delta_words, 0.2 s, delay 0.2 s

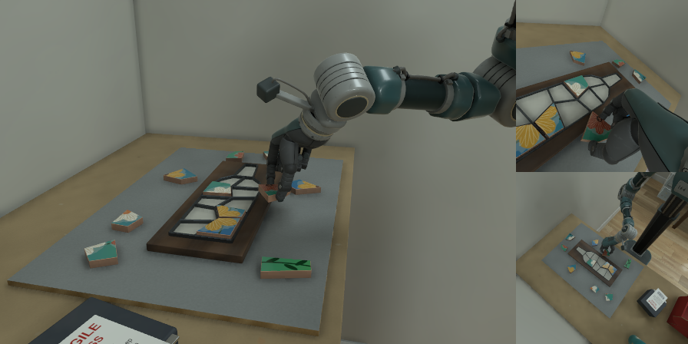R 31 290 679, -23 97 -7, -27 0 96, 24, tips 15 19 124, 15 71 125, 6 44 67, -10 40 59, -21 39 54. Base. Camera 354, 0 36 93, 100 0 0

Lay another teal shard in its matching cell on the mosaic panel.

R left 28 up 3 away 59 ccw 37 close 15t501516497i502485497m500501496r499501498l500501498 B500500500
